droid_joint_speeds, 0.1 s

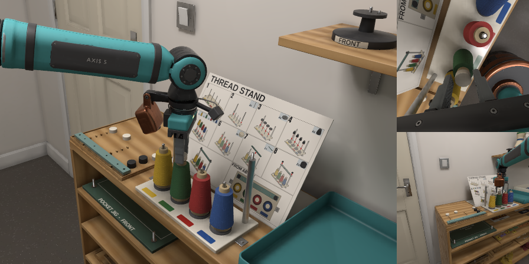R joints 41 -1 102 0 79 -151, 497 -383 149, 0 1 -100, -94 -34 0, 37. Camera -222 -841 648, 77 44 -46, 52 -86 4

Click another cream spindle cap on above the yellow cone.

[-0.10, -0.10, -0.07, -0.04, 0.10, 0.11, 0.66]
